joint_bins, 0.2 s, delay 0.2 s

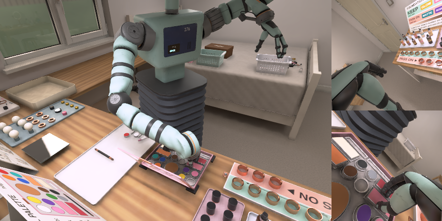R joints 40 38 -46 70 -116 93 58, 430 -184 33, 0 0 -100, -44 90 0, 18, tips 13 24 105, 20 55 105, 5 55 105. L joints 113 79 -88 131 -127 86 -124, 419 178 410, 0 0 -100, -100 0 0, 81, tips 13 10 103, 18 -89 104, 3 -90 105. Torso joints 325. Base. Camera 863 -554 642, -73 43 -53, 53 85 -4

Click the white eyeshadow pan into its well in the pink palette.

109 145 131 161 129 124 136 124 128 128 128 128 127 128 128 128 128 128 128 128 128 128 128 128 255 128 128 128 128 128 128 128 128 128 128 128 128 128
